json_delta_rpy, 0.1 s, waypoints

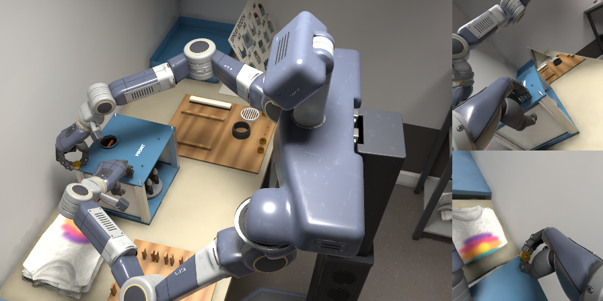R 671 -124 1013, -1 0 -100, 90 44 -1, 21, tips 15 28 124, 24 64 126, 6 63 125, -10 40 66, -22 39 59. L 510 -87 1001, -5 -42 -91, 13 90 -42, 34, tips 15 -22 124, 21 -71 125, 4 -71 125, -12 -72 121, -27 -73 109. Base. Camera 66 735 2055, 13 -68 -72, -98 -18 0

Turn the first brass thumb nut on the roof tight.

{"right": {"position": {"x": 0.5, "y": 1.1, "z": -0.2}, "rotation": {"roll": 0.0, "pitch": 0.1, "yaw": -17.0}, "grip": 0.03, "thumb": {"thumb_x": 5.0, "thumb_y": 33.0, "thumb_z": -14.0}, "index": {"index_x": -2.0, "index_y": -13.0, "index_z": -5.0}, "middle": {"middle_x": -1.0, "middle_y": -12.0, "middle_z": -7.0}, "ring": {"ring_x": 0.0, "ring_y": 0.0, "ring_z": -3.0}, "little": {"little_x": 1.0, "little_y": 1.0, "little_z": -2.0}}, "left": {"position": {"x": 0.2, "y": 0.5, "z": -6.2}, "rotation": {"roll": 0.7, "pitch": 0.3, "yaw": 0.0}, "grip": 0.35, "thumb": {"thumb_x": 0.3, "thumb_y": -0.8, "thumb_z": 0.0}, "index": {"index_x": 0.0, "index_y": 0.4, "index_z": -0.1}, "middle": {"middle_x": 0.1, "middle_y": 1.3, "middle_z": 0.7}, "ring": {"ring_x": 0.0, "ring_y": 0.9, "ring_z": -0.1}, "little": {"little_x": 0.0, "little_y": -0.2, "little_z": 0.0}}, "base": {"forward": 0.0, "left": 0.1, "turn_left": 0.0}}
